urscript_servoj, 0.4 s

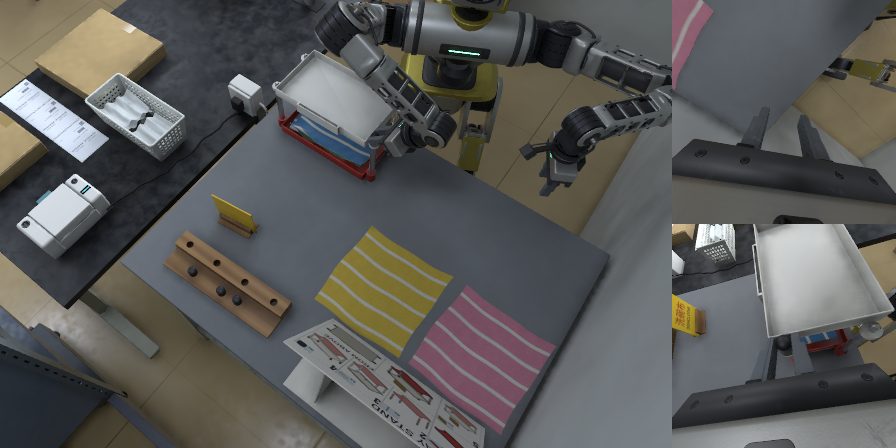R joints 130 13 -129 109 -49 102 7, 309 -178 194, -33 -64 -69, -89 46 0, 21. L joints 109 55 -91 114 106 -99 -30, 385 222 212, 0 0 -100, -100 -1 0, 41. Torso joints 335. Base. Camera 1080 -139 1236, -44 -8 -89, -17 99 -1
servoj([2.2773, 0.2193, -2.2554, 1.8985, -0.8530, 1.7785, 0.1235]) # right
rq_move(206) # right
servoj([1.9094, 0.9642, -1.5887, 1.9822, 1.8547, -1.7355, -0.5170]) # left
rq_move(161) # left
set_torso([0.335])
set_base([0.000, 0.000, 0.0000])

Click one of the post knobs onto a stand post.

servoj([2.2683, 0.2172, -2.2589, 1.9003, -0.8591, 1.7697, 0.1280]) # right
rq_move(255) # right
set_base([0.000, 0.000, -0.0001])
